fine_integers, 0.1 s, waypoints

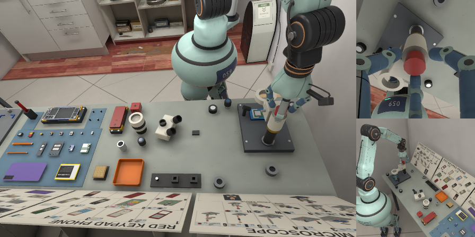R 435 -199 1024, 2 2 -100, -66 -75 -2, 44, tips 0 -30 147, 26 15 147, -26 15 147. Base. Camera 549 -637 1514, -52 34 -79, 67 73 -13
43464,-19862,102404,-29194,10971,-131,4413,0,-3031,14689,2599,1520,14702,-2596,1459,14684,0,0,0

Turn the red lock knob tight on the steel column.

43394,-19841,102379,-31230,-97,15,4487,0,-3027,14694,2628,1630,14606,-2587,1448,14690,27,-3,1
